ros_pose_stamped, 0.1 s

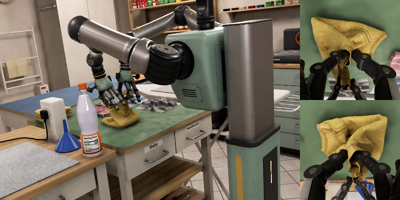R 613 -55 973, 2 21 -98, -100 0 -2, 1, tips 0 -11 146, 23 86 141, 0 7 148, -23 86 141. L 612 47 971, 1 -21 -98, 100 -1 1, 0, tips 0 11 146, 23 -86 141, 0 -6 147, -23 -86 141. Base. Camera -607 1011 1347, 68 -70 -24, -73 -67 -10
right_pose: {position: {x: 0.6130, y: -0.0552, z: 0.9734}, orientation: {x: -0.702, y: 0.704, z: 0.069, w: 0.081}}
right_gripper: {position: 0.0007}
right_thumb: {thumb_x: 0.0000, thumb_y: -0.0110, thumb_z: 0.1458}
right_index: {index_x: 0.0230, index_y: 0.0865, index_z: 0.1410}
right_middle: {middle_x: 0.0000, middle_y: 0.0074, middle_z: 0.1476}
right_ring: {ring_x: -0.0230, ring_y: 0.0858, ring_z: 0.1410}
left_pose: {position: {x: 0.6120, y: 0.0468, z: 0.9706}, orientation: {x: 0.706, y: 0.700, z: -0.071, w: 0.076}}
left_gripper: {position: 0.0000}
left_thumb: {thumb_x: 0.0000, thumb_y: 0.0110, thumb_z: 0.1458}
left_index: {index_x: 0.0230, index_y: -0.0864, index_z: 0.1410}
left_middle: {middle_x: 0.0000, middle_y: -0.0064, middle_z: 0.1472}
left_ring: {ring_x: -0.0230, ring_y: -0.0857, ring_z: 0.1410}
base: {forward: 0.0000, left: 0.0000, turn_left: 0.000}

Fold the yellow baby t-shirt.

right_pose: {position: {x: 0.6341, y: -0.0557, z: 0.9635}, orientation: {x: -0.703, y: 0.703, z: 0.070, w: 0.081}}
right_gripper: {position: 0.0000}
right_thumb: {thumb_x: 0.0000, thumb_y: -0.0044, thumb_z: 0.1433}
right_index: {index_x: 0.0230, index_y: 0.0861, index_z: 0.1403}
right_middle: {middle_x: 0.0000, middle_y: -0.0023, middle_z: 0.1442}
right_ring: {ring_x: -0.0230, ring_y: 0.0851, ring_z: 0.1418}
left_pose: {position: {x: 0.6331, y: 0.0462, z: 0.9617}, orientation: {x: 0.706, y: 0.701, z: -0.072, w: 0.072}}
left_thumb: {thumb_x: 0.0000, thumb_y: 0.0040, thumb_z: 0.1429}
left_index: {index_x: 0.0230, index_y: -0.0864, index_z: 0.1411}
left_middle: {middle_x: 0.0000, middle_y: 0.0026, middle_z: 0.1433}
left_ring: {ring_x: -0.0230, ring_y: -0.0855, ring_z: 0.1414}
